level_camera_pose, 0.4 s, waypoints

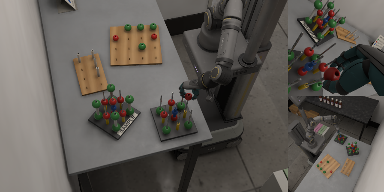R 195 1292 828, 1 100 -2, -91 2 42, 25, tips 13 19 104, 18 57 106, 3 57 106. Base. Camera 1484, 1 84 54, 100 -1 0
R549823457501600498409502542025t500500500i500500500m500500500 B500500500

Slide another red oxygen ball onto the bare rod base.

R549829457501600498409502542011t501510498i499494498m501496498 B501500500
